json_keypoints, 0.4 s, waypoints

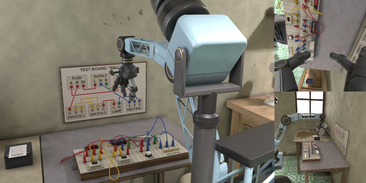R 732 -45 1101, 0 0 -100, 100 -9 0, 59, tips 0 -42 166, 30 125 157, 0 40 169, -30 125 157. Camera -469 645 1519, 82 -51 -27, -53 -85 0
{"arm": {"points": [732.5, -44.5, 1221.3, 692.9, -41.1, 1101.3, 772.0, -48.6, 1101.3], "thumb": [0.0, -42.5, 166.5], "index": [30.3, 124.9, 156.9], "middle": [0.0, 40.2, 168.7], "ring": [-30.3, 125.0, 156.8]}}

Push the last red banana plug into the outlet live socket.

{"done": true}
